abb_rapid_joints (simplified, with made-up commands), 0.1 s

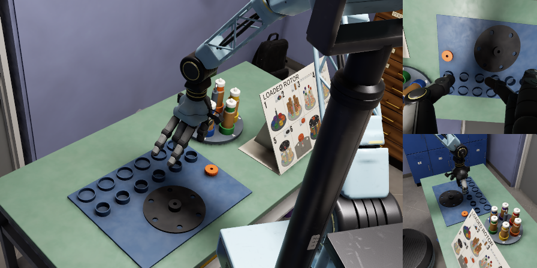R joints 6 39 28 112 -30 36 -82, 645 169 1043, 0 0 -100, -56 83 0, 67, tips 0 -46 176, 30 119 162, 0 44 178, -30 125 157. Torso joints 666. Camera -465 525 2007, 74 -26 -62, -25 -96 10
MoveAbsJ [5.6,39.0,27.8,111.9,-29.9,36.5,-82.3], v10, fine, tool0;
g_MoveTo 66.5;
Set_thumb [0.0,-45.7,176.0];
Set_index [30.3,119.2,161.8];
Set_middle [0.0,44.1,177.8];
Set_ring [-30.3,124.5,157.0];
Set_torso [665.7];

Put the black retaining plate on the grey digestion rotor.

MoveAbsJ [1.8,37.3,27.0,117.2,-30.6,32.8,-77.3], v300, fine, tool0;
g_MoveTo 66.8;
Set_thumb [0.0,-45.8,175.9];
Set_index [30.3,122.7,158.4];
Set_middle [0.0,44.3,177.7];
Set_ring [-30.3,124.5,157.7];
